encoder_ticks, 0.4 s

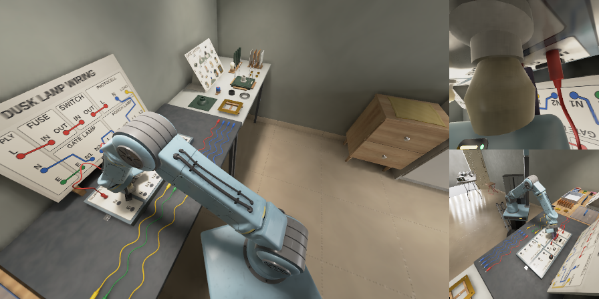R joints -50 50 8 94 -101 31 109, 500 495 51, 62 22 -76, -34 94 0, 12. Torso joints 493. Base. Camera 15 164 677, 63 -17 -76, -26 -97 0
1483,2619,2135,3123,904,2402,3286,12,493,0,0,2048

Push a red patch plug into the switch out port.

1483,2621,2137,3122,907,2400,3285,27,494,0,0,2048
